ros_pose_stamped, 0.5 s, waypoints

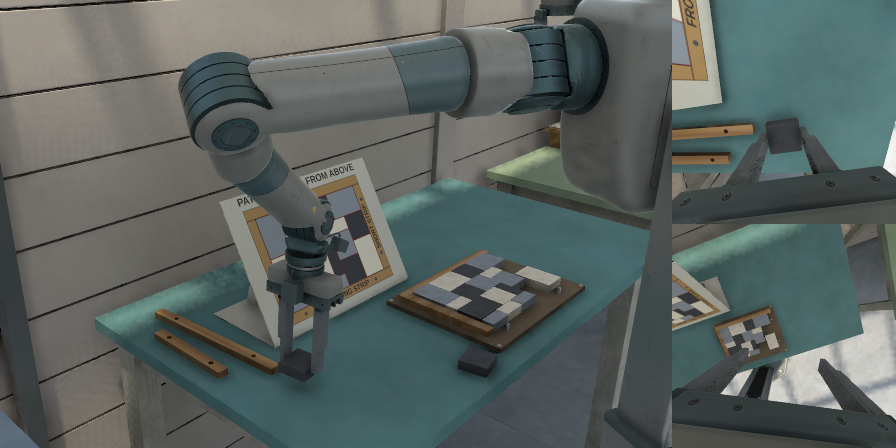R 498 -156 1358, 0 0 -100, 0 -100 0, 128. L 237 526 938, -5 7 -100, -81 -58 0, 57. Base. Camera -786 847 1628, 87 -32 -38, -35 -94 1
right_pose: {position: {x: 0.4983, y: -0.1557, z: 1.3585}, orientation: {x: 1.000, y: 0.000, z: -0.001, w: 0.001}}
right_gripper: {position: 0.1280}
left_pose: {position: {x: 0.2371, y: 0.5260, z: 0.9378}, orientation: {x: -0.889, y: 0.457, z: 0.036, w: 0.018}}
left_gripper: {position: 0.0567}
base: {forward: 0.0000, left: 0.0000, turn_left: 0.000}

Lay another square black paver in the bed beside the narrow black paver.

right_pose: {position: {x: 0.4990, y: -0.1563, z: 1.3582}, orientation: {x: 1.000, y: 0.000, z: -0.001, w: 0.001}}
left_pose: {position: {x: 0.2992, y: 0.3693, z: 0.9690}, orientation: {x: -0.879, y: 0.475, z: 0.038, w: 0.021}}
left_gripper: {position: 0.0466}
base: {forward: -0.0001, left: 0.0000, turn_left: 0.000}
